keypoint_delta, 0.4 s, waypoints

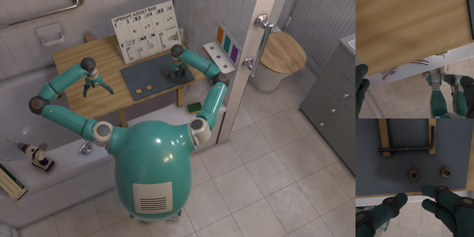R 32 1461 1209, 5 100 4, 90 -6 43, 19, tips 0 -19 145, 12 18 146, -12 18 146. L -415 1356 998, 0 100 0, 100 0 7, 126, tips 0 75 145, 12 -74 147, -12 -74 147. Base. Camera 2329, 2 85 53, 100 -2 0

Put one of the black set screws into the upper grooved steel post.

R494524518504500501496501497t500501500i500499501m500499501 L500500500 B500500500
